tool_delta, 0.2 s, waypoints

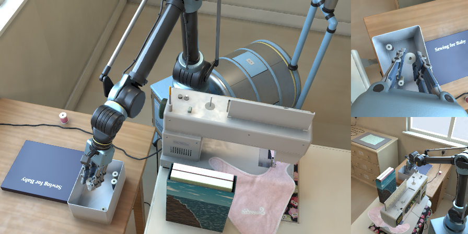R -250 1188 657, -27 91 -32, -76 1 65, 27. Camera 1301, 2 78 62, 100 -3 0

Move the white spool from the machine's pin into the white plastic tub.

R482500537500499500488
